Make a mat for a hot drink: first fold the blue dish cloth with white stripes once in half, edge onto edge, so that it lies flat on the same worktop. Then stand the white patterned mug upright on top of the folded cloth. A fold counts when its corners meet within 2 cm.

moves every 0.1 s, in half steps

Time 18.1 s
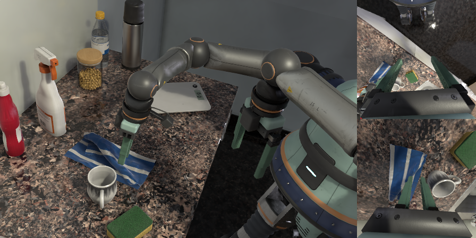C540 R485680417484599495480492402021e531630481 L557638384500600500543500410080e597585326

R408498565511478515500
R409504563509478516500
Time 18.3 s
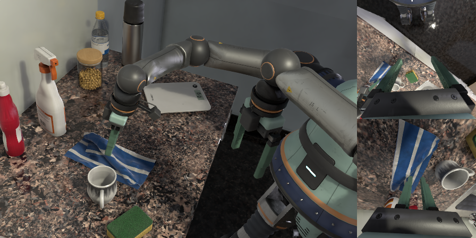C540 R475680424478598498489495401021e531629482 L557638384500600500543500410080e597585326

R413506561509480518500
R429506550507484516500
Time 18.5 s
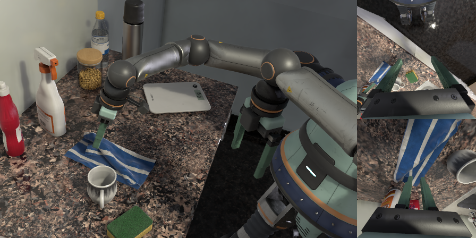C540 R466680430473596499496498400021e531629483 L557638384500600500543500410080e597585326

R452504535505488510500
R473504520502492506500
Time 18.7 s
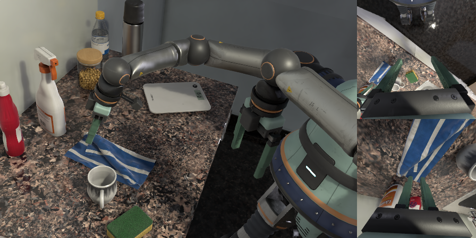C540 R461681433470595499501499400021e531629483 L557638384500600500543500410080e597585326

R488502507
hold
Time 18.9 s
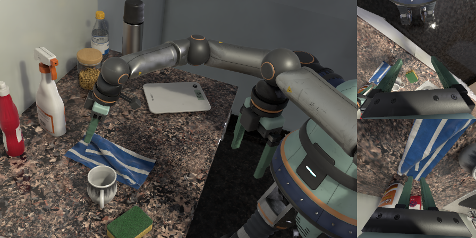C540 R460681434470595499501499400021e531629484 L557638384500600500543500410080e597585326

hold
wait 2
R500510496
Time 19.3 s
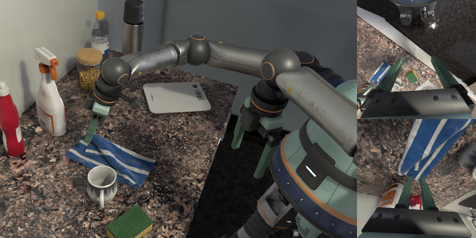C540 R460681434469595499501499400021e531629484 L557638384500600500543500410080e597585326

R497522490
R495538484
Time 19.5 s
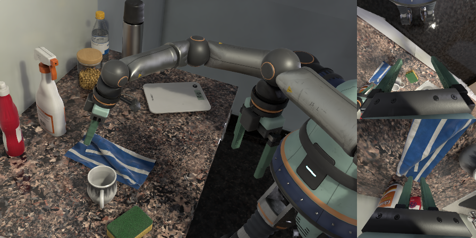C540 R460683433469595499501499400021e531630483 L557638384500600500543500410080e597585326

R495546484
R498544496
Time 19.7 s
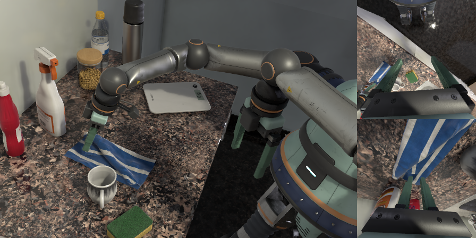C540 R460688431470595499501499400021e531632481 L557638384500600500543500410080e597585326

R499532510
R499518520
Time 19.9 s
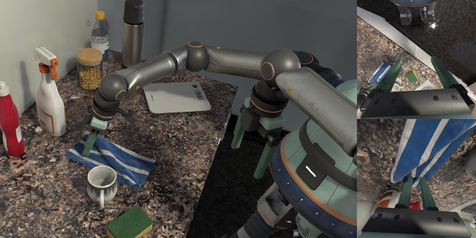C540 R460692432469595499501499400021e531633481 L557638384500600500543500410080e597585326

R501508520
R501502512
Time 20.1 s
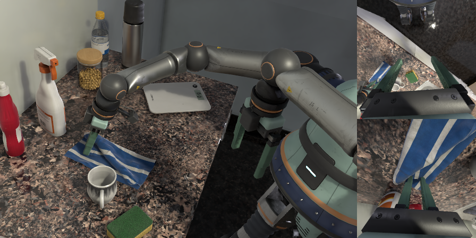C540 R460693434470595499501499400021e531634483 L557638384500600500543500410080e597585326

R500500504
hold
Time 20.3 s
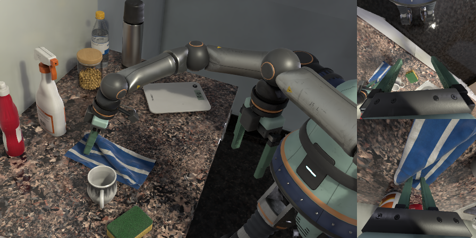C540 R460693435469595499501499400021e532634484 L557638384500600500543500410080e597585326

hold
R500502500
R500504500
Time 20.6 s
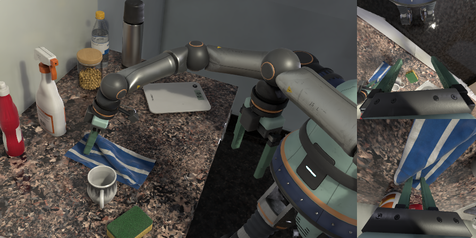C540 R460693435469595499501499400021e532634484 L557638384500600500543500410080e597585326

R500506500
R500506500
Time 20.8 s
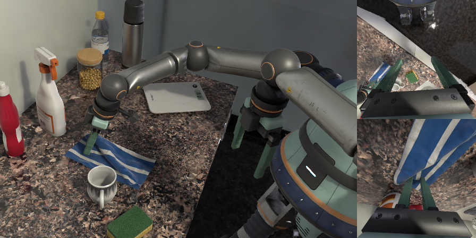C540 R460694435469595499501499400021e532634484 L557638384500600500543500410080e597585326

R500504500
R500504500
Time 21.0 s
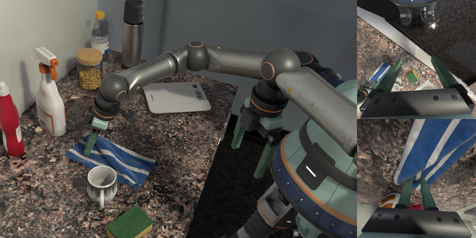C540 R460694435469595499501499400021e532634483 L557638384500600500543500410080e597585326

hold
R500502500
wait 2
R500502500
hold
R500504500
hold
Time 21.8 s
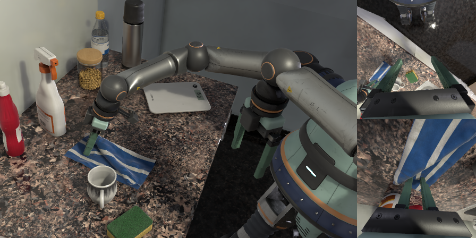C540 R460695435469595499501499400021e532634483 L557638384500600500543500410080e597585326

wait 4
R500504500500502500494
R500502500
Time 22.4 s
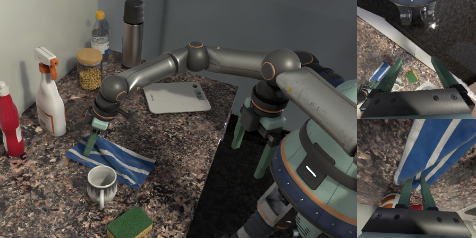C540 R460695435469595499501499400019e532634483 L557638384500600500543500410080e597585326

R500502500500500500494
R500502500500498500494
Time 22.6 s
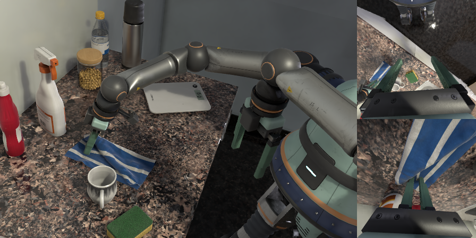C540 R460695435469595499501499400013e532634483 L557638384500600500543500410080e597585326

hold
R500502500500500500497
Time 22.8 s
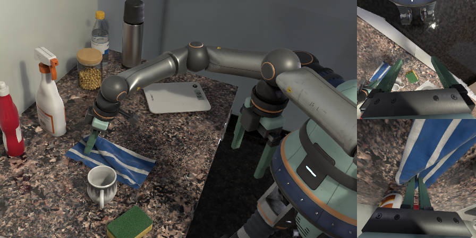C540 R460695435469595499501499400008e532634483 L557638384500600500543500410080e597585326

hold
R500504500500500500497
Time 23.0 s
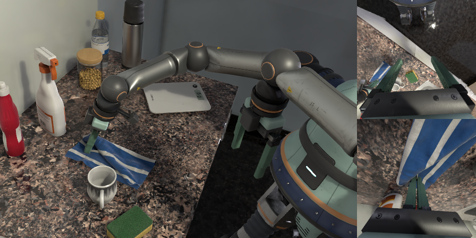C540 R460695435469595499501499400003e532634483 L557638384500600500543500410080e597585326

hold
R500502500
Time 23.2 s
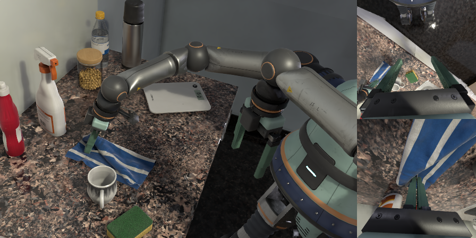C540 R460695435469595499501499400002e532634483 L557638384500600500543500410080e597585326

R500502500500500498504
hold
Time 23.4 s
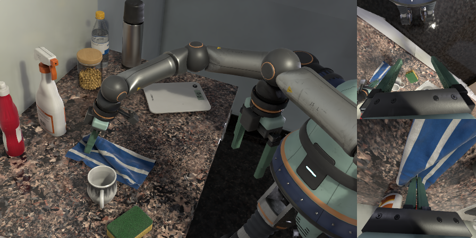C540 R460695435469595499501499400002e532634483 L557638384500600500543500410080e597585326

R500502500500500500500
hold
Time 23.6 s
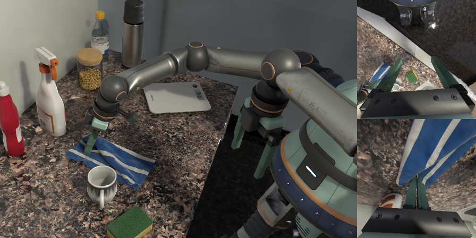C540 R460695435469595499501499400002e532634483 L557638384500600500543500410080e597585326

hold
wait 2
R498490498
